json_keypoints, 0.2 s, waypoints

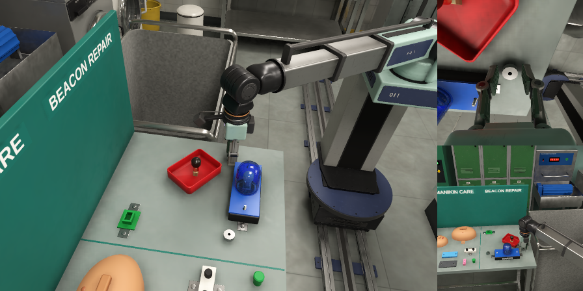R 573 -617 19, 0 0 -100, -99 -17 0, 38. Camera 1228 -602 651, -73 -6 -68, -13 99 6
{"arm": {"points": [573.2, -616.8, 139.2, 601.8, -611.9, 19.1, 544.1, -621.5, 19.2]}}

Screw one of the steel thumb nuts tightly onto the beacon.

{"arm": {"points": [573.2, -616.8, 139.2, 589.4, -614.0, 19.2, 556.5, -619.5, 19.2]}}
